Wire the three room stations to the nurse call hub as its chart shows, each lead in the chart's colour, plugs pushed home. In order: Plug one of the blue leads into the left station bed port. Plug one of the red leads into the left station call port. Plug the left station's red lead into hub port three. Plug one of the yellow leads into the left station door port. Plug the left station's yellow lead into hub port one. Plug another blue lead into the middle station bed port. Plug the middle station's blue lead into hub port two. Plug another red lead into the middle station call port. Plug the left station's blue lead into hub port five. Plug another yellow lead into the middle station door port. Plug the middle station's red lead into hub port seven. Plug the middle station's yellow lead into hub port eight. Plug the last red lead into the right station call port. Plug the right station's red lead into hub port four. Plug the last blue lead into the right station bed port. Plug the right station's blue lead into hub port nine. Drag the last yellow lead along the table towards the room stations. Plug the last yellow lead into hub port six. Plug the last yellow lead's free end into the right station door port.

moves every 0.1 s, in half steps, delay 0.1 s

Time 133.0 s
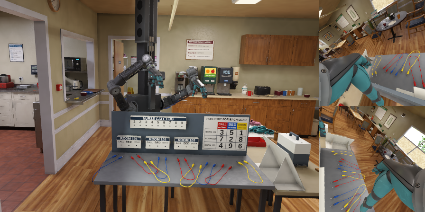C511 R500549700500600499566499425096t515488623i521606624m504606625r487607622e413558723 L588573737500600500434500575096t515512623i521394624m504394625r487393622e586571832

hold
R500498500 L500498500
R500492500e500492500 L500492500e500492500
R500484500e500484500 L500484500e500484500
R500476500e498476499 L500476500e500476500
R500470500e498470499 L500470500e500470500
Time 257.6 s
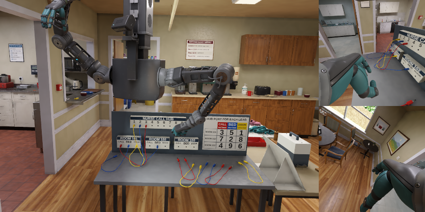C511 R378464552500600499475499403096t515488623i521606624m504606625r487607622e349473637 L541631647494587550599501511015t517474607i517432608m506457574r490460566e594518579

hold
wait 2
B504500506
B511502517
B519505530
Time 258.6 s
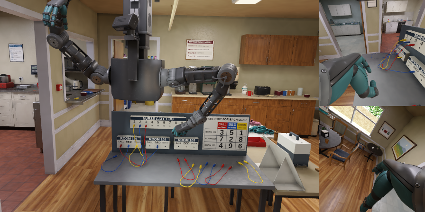C511 R389464531500600499486499401096t515488623i521606624m504606625r487607622e351473613 L541631645488587548597501522015t517474607i517432608m506457574r490460566e601518583

B552505576
B556502580
B558499582
B558495583
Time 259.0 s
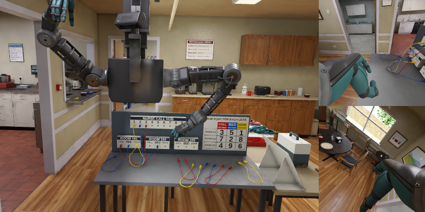C511 R413464496500600499507499400096t515488623i521606624m504606625r487607622e358473568 L538631639478587545591501542015t517474607i517432608m506457574r490460566e609518592

B557492582
B554490579
B549488574
B543486567
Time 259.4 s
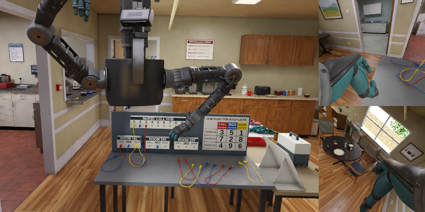C511 R442464463500600499530499405096t515488623i521606624m504606625r487607622e373473520 L530631630469587538578501562015t517474607i517432608m506457574r490460566e611518601

B537486559
B530487549
B523489539
B512494527
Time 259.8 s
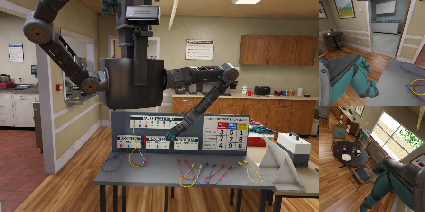C511 R465464444500600499546499411096t515488623i521606624m504606625r487607622e386473488 L523631624463587532567501575015t517474607i517432608m506457574r490460566e607518609

B504498515
hold
hold
hold
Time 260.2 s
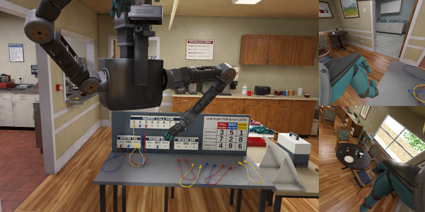C511 R472464440500600499550499414096t515488623i521606624m504606625r487607622e391473480 L520631624461587531563501578015t517474607i517432608m506457574r490460566e605518613

hold
hold
R500506500 L500506500
R500516500e500516500 L500516500e500516500
R500528500e502530501 L500528500e500528497
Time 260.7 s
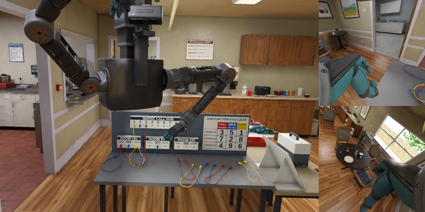C511 R472464440500600499550499414096t515488623i521606624m504606625r487607622e391473480 L520631623461587531563501578015t517474607i517432608m506457574r490460566e605518613

R500538500e503542500 L500538500e500540497
R500546500e498546499 L500548500e500546503
R500558500e494550498 L500558500e499556507
R500554500e496548499 L499552502e499552504
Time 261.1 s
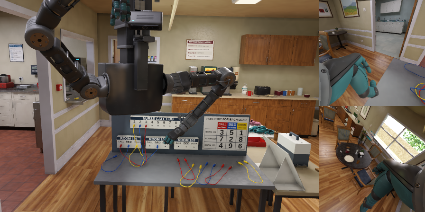C511 R472472440500600499550499414096t515488623i521606624m504606625r487607622e391480480 L520639623461587531563501578015t517474607i517432608m506457574r490460566e605526613

R500546500e498546499 L500544500e500546500
R500542500e500542500 L501542498e500542500
R500542500e502542501 L501542498e500542500
R500546500e500544500 L499546502e499546502
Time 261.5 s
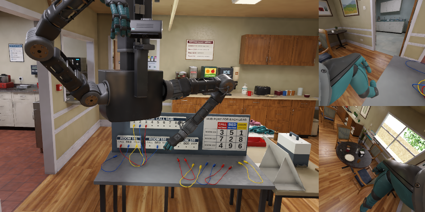C511 R472482440500600499550499414096t515488623i521606624m504606625r487607622e390490480 L520649623461587531563501578015t517474607i517432608m506457574r490460566e605536614

R500544500e501544498 L500544500e500544500
R500544500e500544500 L500544500e500544500
R500542500e500544500 L498544499e500544500
R500542500e502542501 L500542500e500542500
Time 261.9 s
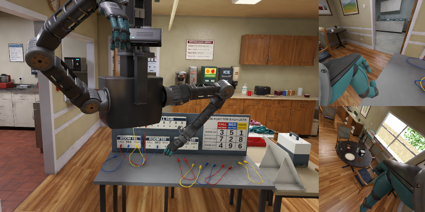C511 R472491440500600499550499414096t515488623i521606624m504606625r487607622e390499480 L520658623461587531563501578015t517474607i517432608m506457574r490460566e605545614

R500540500e502542501 L500540500e500540497
R500544500e500544500 L500542500e501542498
R500546500e500546500 L500546500e500546500
R500546500e500546500 L500546500e500546500
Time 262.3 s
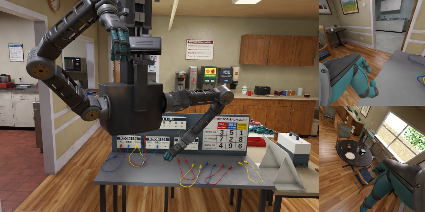C511 R472500440500600499550499414096t515488623i521606624m504606625r487607622e390508480 L520667623461587531563501578015t517474607i517432608m506457574r490460566e605554614

R500544500e500546500 L500546500e500546500
R500542500e500544500 L500544500e500544500
R500538500e504540501 L500538500e500538497
R500528500e507532504 L500526500e501528493
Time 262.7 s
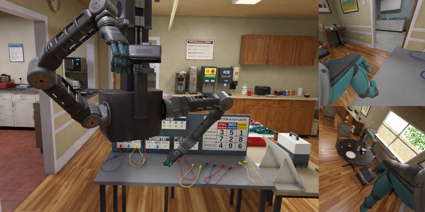C511 R472509440500600499550499414096t515488623i521606624m504606625r487607622e390517480 L520677623461587531563501578015t517474607i517432608m506457574r490460566e605563614

R500514500e506518502 L500512500e501514493
hold
hold
hold
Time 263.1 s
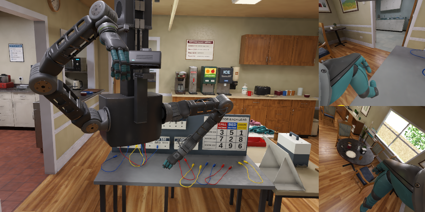C511 R472512440500600499550499414096t515488623i521606624m504606625r487607622e391522481 L520680623461587531563501578015t517474607i517432608m506457574r490460566e605566612

L500502500
hold
R500496500 L500496500
R500482500e500482500 L500482500e500482500
R500464500e500464500 L500464500e500464500
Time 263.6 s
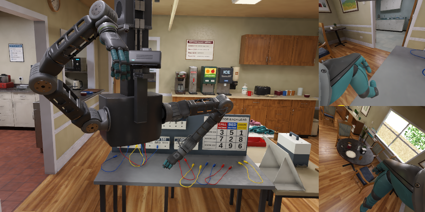C511 R472511440500600499550499414096t515488623i521606624m504606625r487607622e391521481 L520678623461587531563501578015t517474607i517432608m506457574r490460566e605565612

R500450500e502452501 L501452498e500452500
R500452500e503454500 L500452500e500452497
R500458500e500458500 L500458500e500458500
R500474500e494468498 L499472502e499472507
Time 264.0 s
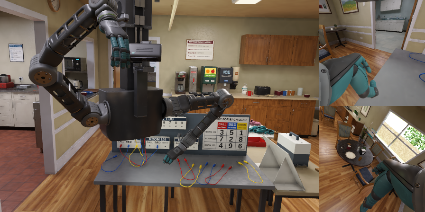C511 R472502440500600499550499414096t515488623i521606624m504606625r487607622e392513481 L520670623461587531563501578015t517474607i517432608m506457574r490460566e605558612

R500490500
hold
hold
hold
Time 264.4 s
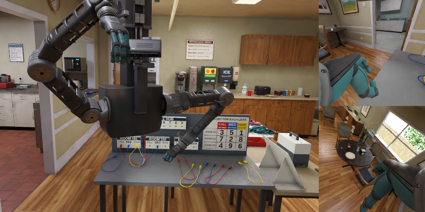C511 R472500440500600499550499414096t515488623i521606624m504606625r487607622e391509480 L520668623461587531563501578015t517474607i517432608m506457574r490460566e605554613

hold
B499500499
B498501495
B497502489
B496503481
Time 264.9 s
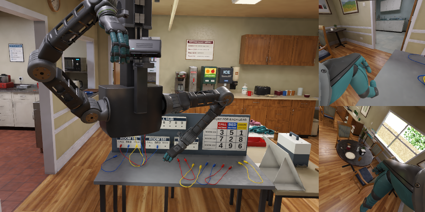C511 R471500441500600499550499413096t515488623i521606624m504606625r487607622e390509481 L520667623461587531563501578015t517474607i517432608m506457574r490460566e605554612

B494503475
B491504468
B489506462
B487507456
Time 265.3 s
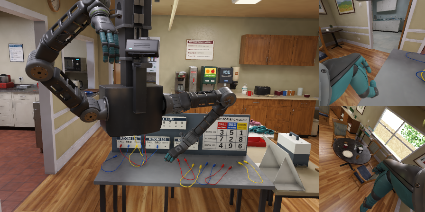C511 R462500443500600499544499410096t515488623i521606624m504606625r487607622e384509489 L523667622463587533568501573015t517474607i517432608m506457574r490460566e608554606

B485507451
B482507445
B480508440
B477508435
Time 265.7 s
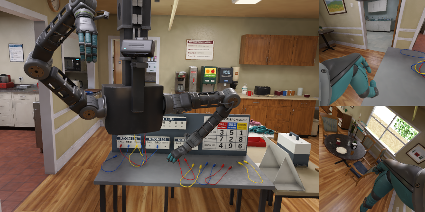C511 R444500452500600499531499405096t515488623i521606624m504606625r487607622e373509508 L529667621468587538577501563015t517474607i517432608m506457574r490460566e610554593

B474508430
B472507426
B469506422
B467504419
